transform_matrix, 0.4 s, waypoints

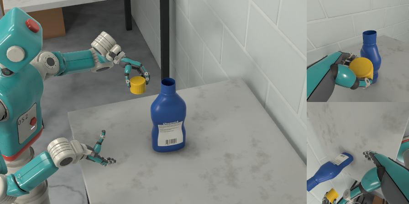R 415 -12 937, 25 96 10, 17 6 -98, 63, tips 10 -25 69, 14 87 70, 2 88 71, -8 88 68, -20 82 55. L 370 221 983, 49 -50 -72, -73 -68 -2, 44, tips 10 -4 82, 14 -58 83, 3 -58 83, -8 -55 80, -18 -54 72. Camera 1043 -864 1930, -39 68 -63, 88 48 -2
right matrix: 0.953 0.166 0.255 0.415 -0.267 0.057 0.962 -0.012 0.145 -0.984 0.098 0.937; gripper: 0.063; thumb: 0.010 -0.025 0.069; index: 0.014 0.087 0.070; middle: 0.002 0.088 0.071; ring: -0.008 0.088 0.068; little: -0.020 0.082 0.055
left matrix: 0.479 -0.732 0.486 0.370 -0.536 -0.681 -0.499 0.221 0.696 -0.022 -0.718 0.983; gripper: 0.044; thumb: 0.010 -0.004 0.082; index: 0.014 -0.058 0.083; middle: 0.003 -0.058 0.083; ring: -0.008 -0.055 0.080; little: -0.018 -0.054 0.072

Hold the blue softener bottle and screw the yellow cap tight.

right matrix: 0.863 -0.295 0.410 0.416 -0.373 0.173 0.911 0.033 -0.340 -0.940 0.039 0.905; index: 0.014 0.088 0.070; middle: 0.003 0.088 0.071; little: -0.020 0.083 0.054
left matrix: 0.665 -0.340 0.665 0.397 -0.262 -0.940 -0.219 0.229 0.699 -0.028 -0.714 1.040; gripper: 0.029; thumb: 0.010 -0.023 0.080; index: 0.014 -0.047 0.082; middle: 0.003 -0.052 0.082; ring: -0.008 -0.053 0.080
